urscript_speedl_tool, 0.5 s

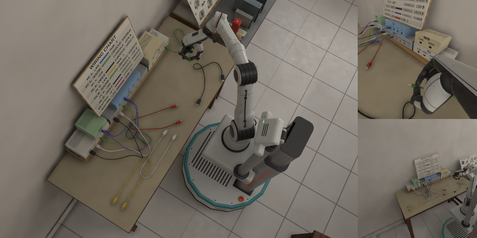R 168 1908 1032, -4 89 -45, -100 0 9, 0, tips 25 52 154, 26 78 156, 9 64 89, -14 61 80, -31 59 72. Base. Camera 1973, 5 94 33, 100 -6 0

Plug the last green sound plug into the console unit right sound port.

speedl(in_tool([0.067, 0.051, 0.001, -0.33, 0.01, 0.64]), a=5)
rq_move(255)
set_thumb([0.002, 0.004, -0.002])
set_index([0.002, -0.007, -0.003])
set_middle([0.000, 0.000, 0.000])
set_ring([0.000, 0.000, 0.000])
set_little([0.000, 0.000, 0.000])
set_base([0.000, 0.000, 0.000])
